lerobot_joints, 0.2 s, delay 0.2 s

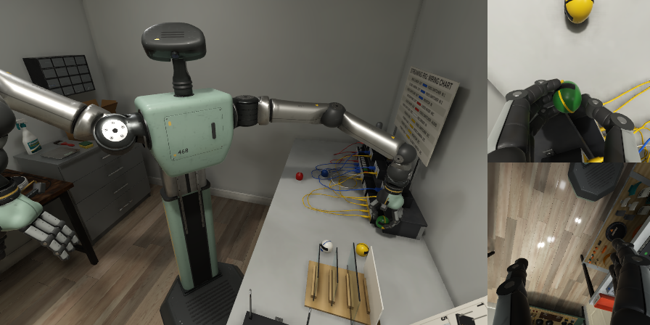R joints 32 130 -27 136 -72 30 56, 270 -468 347, -1 0 -100, 42 91 0, 126, tips 0 -75 145, 23 74 147, 0 74 147, -23 74 147. L joints 88 60 -113 53 -70 13 95, 521 619 93, -1 1 -100, -99 -17 1, 38, tips 0 26 144, 23 -21 146, 0 -29 147, -23 -20 145. Torso joints 799. Base. Camera 852 -256 764, -75 46 -46, 53 85 -2
{"right_j1.pos": 31.9, "right_j2.pos": 129.8, "right_j3.pos": -27.0, "right_j4.pos": 136.4, "right_j5.pos": -71.7, "right_j6.pos": 30.3, "right_j7.pos": 56.1, "right_grip.pos": 100, "right_thumb_x.pos": 0.0, "right_thumb_y.pos": -75.3, "right_thumb_z.pos": 145.1, "right_index_x.pos": 23.0, "right_index_y.pos": 73.7, "right_index_z.pos": 146.7, "right_middle_x.pos": 0.0, "right_middle_y.pos": 73.7, "right_middle_z.pos": 146.7, "right_ring_x.pos": -23.0, "right_ring_y.pos": 73.7, "right_ring_z.pos": 146.7, "left_j1.pos": 87.5, "left_j2.pos": 60.4, "left_j3.pos": -112.6, "left_j4.pos": 53.1, "left_j5.pos": -69.5, "left_j6.pos": 13.0, "left_j7.pos": 94.9, "left_grip.pos": 30, "left_thumb_x.pos": 0.0, "left_thumb_y.pos": 26.2, "left_thumb_z.pos": 144.3, "left_index_x.pos": 23.0, "left_index_y.pos": -20.9, "left_index_z.pos": 145.6, "left_middle_x.pos": 0.0, "left_middle_y.pos": -29.5, "left_middle_z.pos": 147.2, "left_ring_x.pos": -23.0, "left_ring_y.pos": -19.6, "left_ring_z.pos": 145.0, "t1.pos": 799.1, "forward.pos": 0.0, "left.pos": 0.0, "turn_left.pos": 0.0}

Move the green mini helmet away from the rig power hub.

{"right_j1.pos": 31.8, "right_j2.pos": 129.8, "right_j3.pos": -26.9, "right_j4.pos": 136.3, "right_j5.pos": -71.7, "right_j6.pos": 30.3, "right_j7.pos": 56.1, "right_grip.pos": 100, "right_thumb_x.pos": 0.0, "right_thumb_y.pos": -75.3, "right_thumb_z.pos": 145.1, "right_index_x.pos": 23.0, "right_index_y.pos": 73.6, "right_index_z.pos": 146.8, "right_middle_x.pos": 0.0, "right_middle_y.pos": 73.6, "right_middle_z.pos": 146.8, "right_ring_x.pos": -23.0, "right_ring_y.pos": 73.6, "right_ring_z.pos": 146.8, "left_j1.pos": 96.1, "left_j2.pos": 74.0, "left_j3.pos": -107.1, "left_j4.pos": 77.9, "left_j5.pos": -79.1, "left_j6.pos": 4.3, "left_j7.pos": 104.2, "left_grip.pos": 18, "left_thumb_x.pos": 0.0, "left_thumb_y.pos": 15.4, "left_thumb_z.pos": 141.2, "left_index_x.pos": 23.0, "left_index_y.pos": -17.9, "left_index_z.pos": 144.8, "left_middle_x.pos": 0.0, "left_middle_y.pos": -16.2, "left_middle_z.pos": 144.2, "left_ring_x.pos": -23.0, "left_ring_y.pos": -18.3, "left_ring_z.pos": 144.6, "t1.pos": 799.0, "forward.pos": -0.2, "left.pos": 0.2, "turn_left.pos": 0.0}
